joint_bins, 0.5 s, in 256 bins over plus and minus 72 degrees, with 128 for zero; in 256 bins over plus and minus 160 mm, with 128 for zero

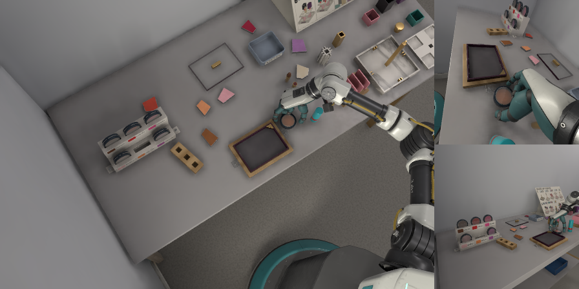R joints 11 68 90 100 -68 -22, 447 -460 14, -14 31 -94, 92 39 0, 46, tips 15 5 124, 15 88 125, 6 44 75, -9 41 66, -22 39 60. Torso joints 267. Base. Camera 453 131 1485, 11 -26 -96, -89 -45 3

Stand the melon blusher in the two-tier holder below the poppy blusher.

128 128 128 128 128 128 52 128 136 128 128 120 128 128 128 128 128 128 128 128 128 128 128 128 128 128
